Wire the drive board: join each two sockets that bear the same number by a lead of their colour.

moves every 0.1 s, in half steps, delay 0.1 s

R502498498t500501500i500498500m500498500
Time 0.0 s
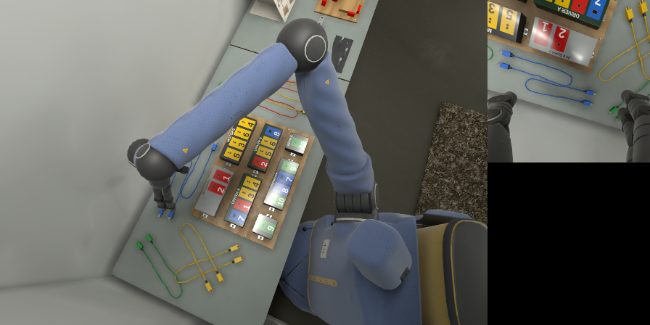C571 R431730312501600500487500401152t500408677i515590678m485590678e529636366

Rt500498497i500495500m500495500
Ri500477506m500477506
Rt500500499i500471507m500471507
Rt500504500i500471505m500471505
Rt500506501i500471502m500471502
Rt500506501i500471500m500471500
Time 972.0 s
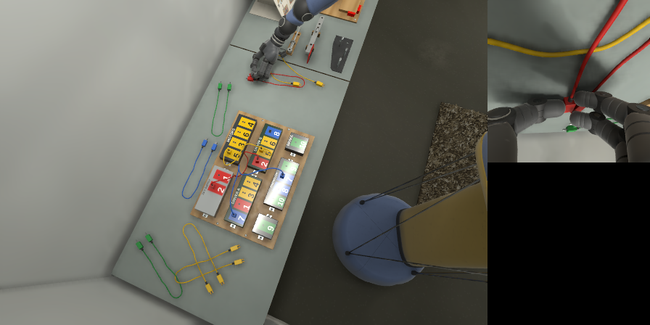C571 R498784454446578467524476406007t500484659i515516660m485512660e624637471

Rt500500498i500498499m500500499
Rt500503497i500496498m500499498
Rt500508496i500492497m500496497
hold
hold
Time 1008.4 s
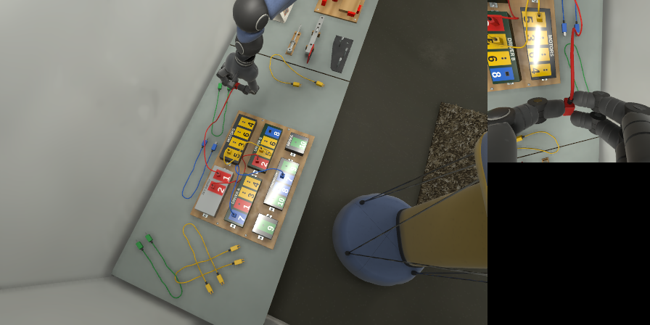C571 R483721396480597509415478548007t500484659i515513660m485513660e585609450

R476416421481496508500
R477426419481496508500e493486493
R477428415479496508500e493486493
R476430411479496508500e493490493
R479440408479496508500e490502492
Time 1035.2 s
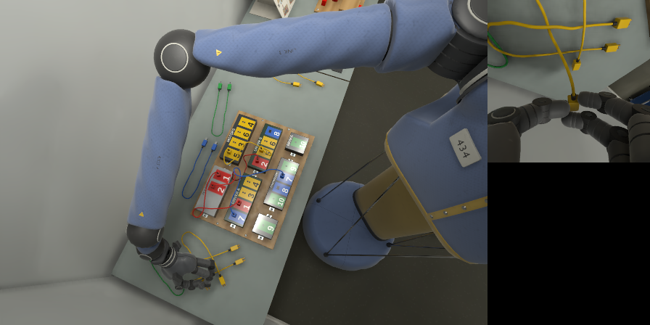C571 R455755232543580458590469532000t500490659i515521660m485501658e465623350

R506428531519554484500t500512491i500486493m500493495e508478580
R511434533517554484500t500514490i500485492m500492494
R513438536515556483500t500516489i500483492m500490494
R516442540515556483500t500517488i500482491m500489493
R521452541512554481500m500490493
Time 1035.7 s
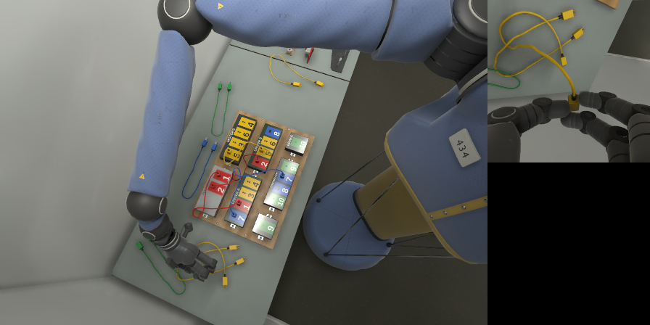C571 R456737241531582452588456480000t500490658i515521660m485500658e466617374

R523456542511556482500i500481490m500490493e518500578
R525464544508556480500
R528468545508554480500
R530476547506554478500
R530476547504556479500
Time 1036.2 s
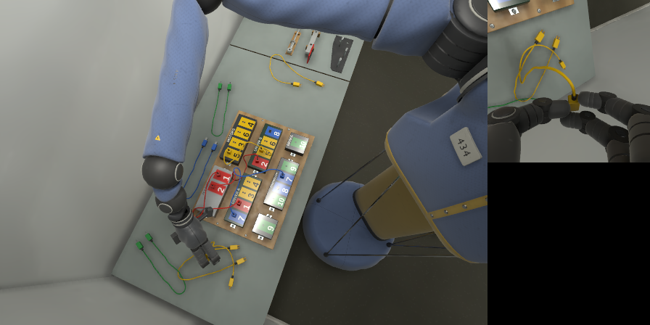C571 R462728253519583448558448438000t500491658i515521660m485499658e472618396

R530480549504556479500e534512577
R530484549502556479500e536508574
R530486549500554478500e537510572
R530490549497554476500
R528490549497556476500
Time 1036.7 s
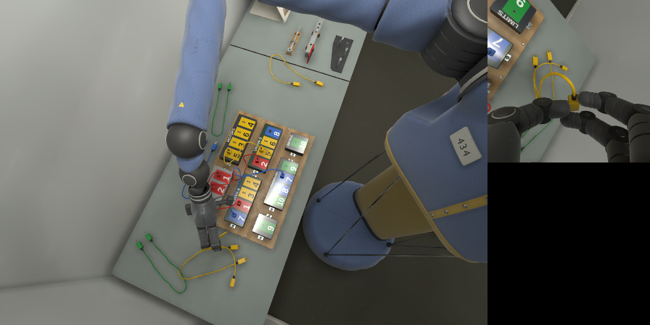C571 R468724266507582443510442419000t500491658i515521660m485499658e480620416

R531492551495556476500
R531494551493554475500
R531498551491554475500e553512569
R528498549491554475500e553506569
R531500551489552474500e559510570
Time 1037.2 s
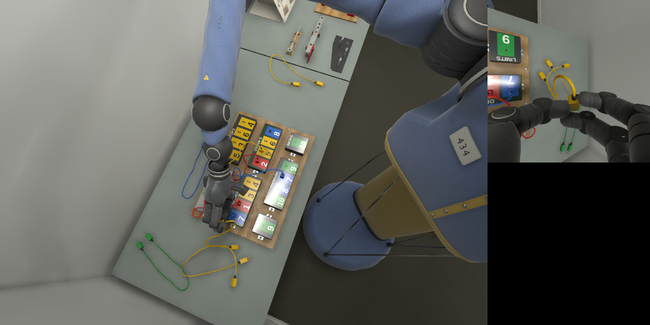C571 R474723279495579439458442430000t500491658i515521660m485499658e492624434

R531502553487552474500e563510569
R529502553485550475500
R531510553484550473500
R531516553482550473500t500516489i500482490m500491494
R531524551482550473500
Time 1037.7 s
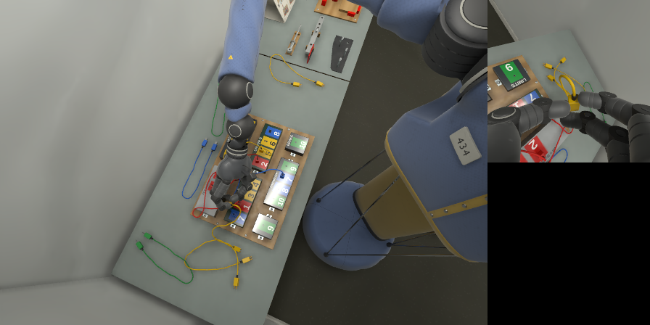C571 R481724293484574435420452465000t500491658i515521660m485499658e506626451

R530532549480548473500t500517488i500481489m500490493
R528542545478548472500
R525550542476546472500
R521560534476546472500
R520570529474546473500e523522512
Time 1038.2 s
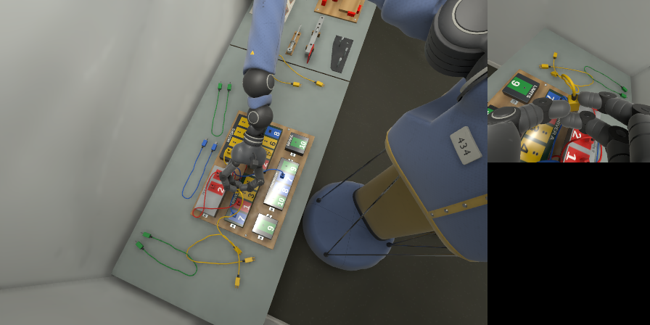C571 R487735306473568432404473511000t500491658i515521660m485499658e521630463

R519584523472546471500
R514590518472542471500
R512588510477532478500
R509576506485522485500
R507560505493512493500t500515490i500482490m500491494
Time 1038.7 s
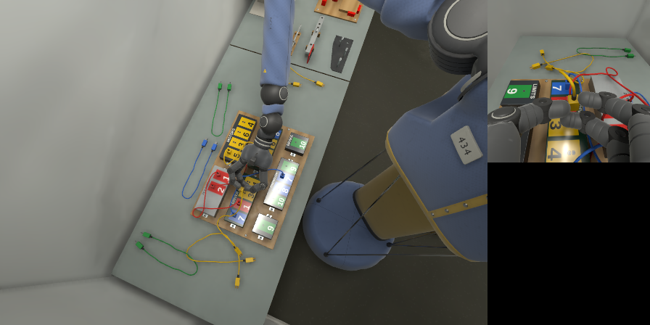C571 R490757311464561429412502547000t500491658i515521660m485499658e523640463

R506542501498506498500t500514491i500483491m500493495
R506522499t500510494i500486493m500495497e490508492
Rt500508495i500491497m500498498e495502495
hold
hold
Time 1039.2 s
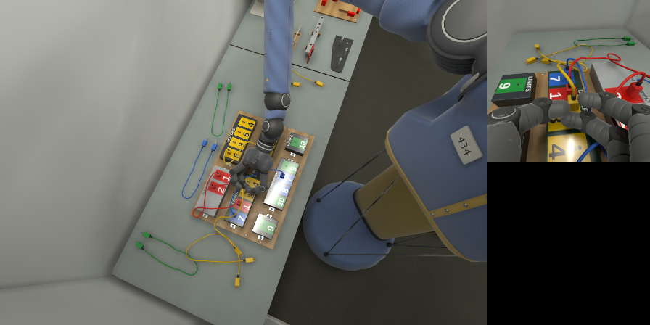C571 R490765311462560430414506551000t500490659i515521660m485500658e521646460

hold
Rm500496498
R502496498
hold
R502496498
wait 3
R502502502502500498500
R505506503503500495500
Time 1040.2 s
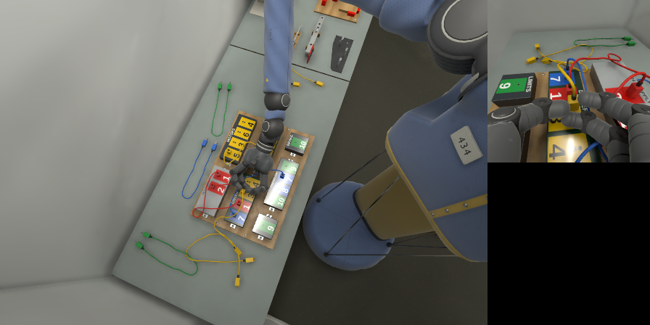C571 R490765311462560430414505551000t500490659i515521660m485500658e521646460

R505508503503502495500
R505510503503502493500
R505510503505502493500
R505508503505502495500
R504504501504500497500
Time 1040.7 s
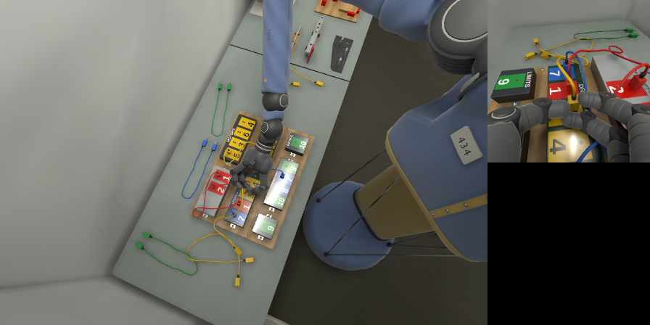C571 R491767312464564432415508552000t500490659i515521660m485500658e520646459

hold
hold
hold
R504498497495502495500
R504500497492504491500
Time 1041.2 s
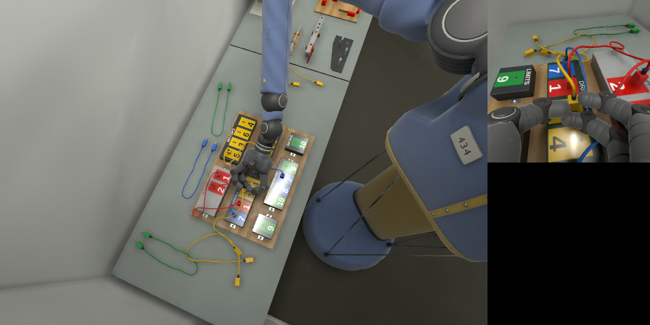C571 R491768313465565433415509552000t500490659i515521660m485500658e520646459

R504502497
R502504498498500498500
R502504498
R502502498
R504500497
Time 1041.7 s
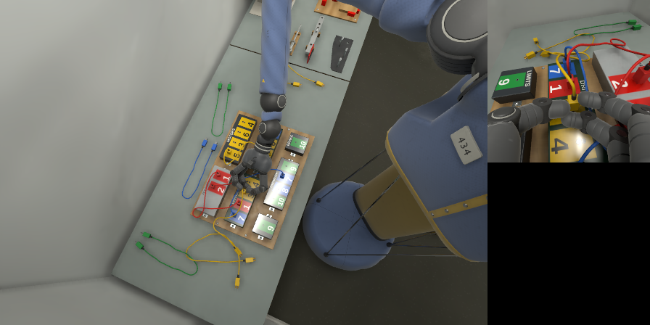C571 R491769312467564431416514553000t500490659i515521660m485500658e520646459

R504502497t500510494i500489496m500495497
R502502500t500512492i500487495m500493496
Rt500514491i500486494m500492495
Rt500515490i500484493m500491494
Rt500517488i500483492m500490493
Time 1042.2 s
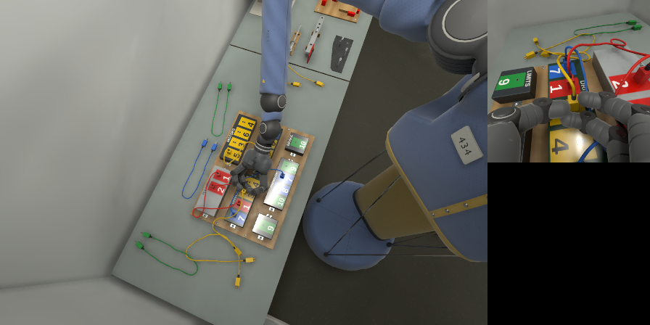C571 R491769312467564431416514553000t500491659i515521661m485499658e520646459

Rt500518487i500482491
Rm500490493
R504504499
hold
R504506499
hold
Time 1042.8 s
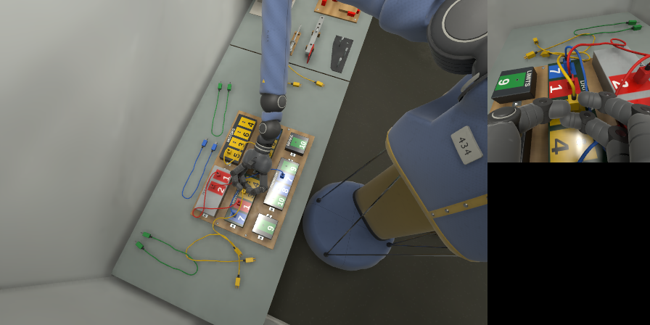C571 R491770312467564431416514553000t500491658i515521661m485499658e520647459

hold
hold
hold
hold
hold
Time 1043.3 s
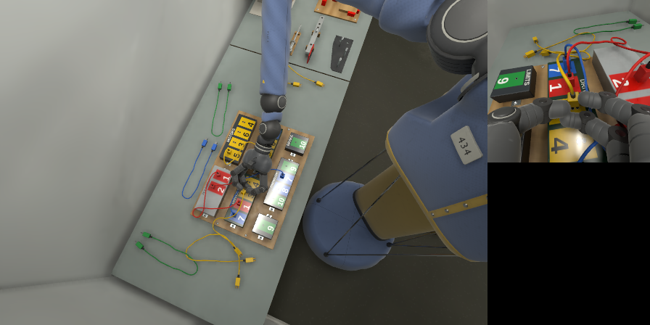C571 R491770312467564431416514553000t500491659i515521661m485499658e520647458

hold
R502496498502498500500
R500494498507490494500
R500492500514482489500t500516488i500483492m500491494
R501494504512486489500t500513490i500485493m500493495
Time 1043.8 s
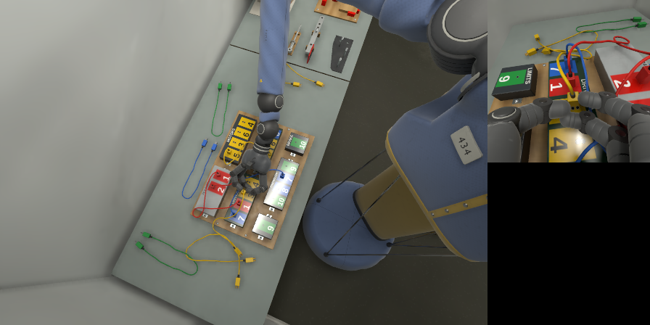C571 R491770312471567432414514550000t500491659i515521661m485499658e519646458

R503496504t500515489i500484492m500492494
R505498503i500484493m500492495
Rt500512492i500487494m500495496
Rt500508494i500490496m500497498
hold
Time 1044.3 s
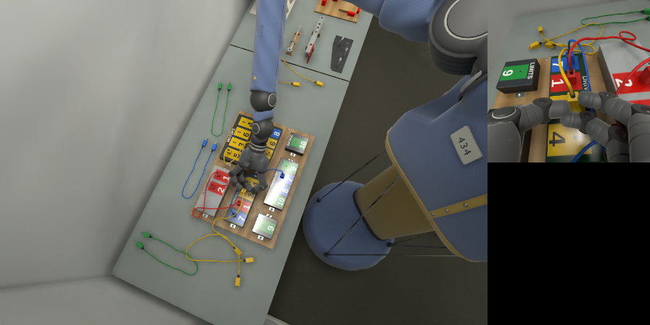C571 R491770313477571433413515546000t500491659i515521661m485499658e518643459

R502498498m500497498
R502500498500498498500
R502502500502496498500
R502502500501496496500
R502504500t500510493i500489495m500495497
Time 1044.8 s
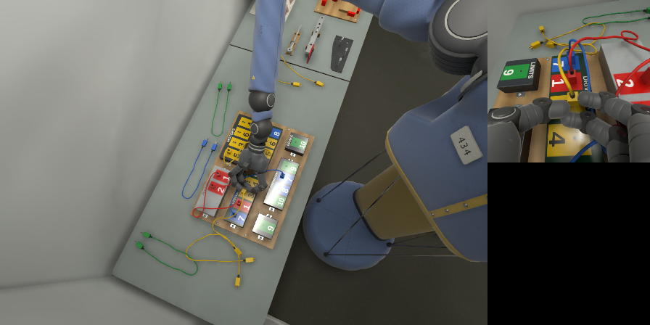C571 R491770313479571433412516545000t500490659i515521660m485500658e518643458

R500504500502498498500t500512492i500487495m500494496
Rt500514491i500486494m500492495e493494495
Rt500516489i500484493m500491494
Rt500517488i500483492m500490493
Rt500518487i500482491
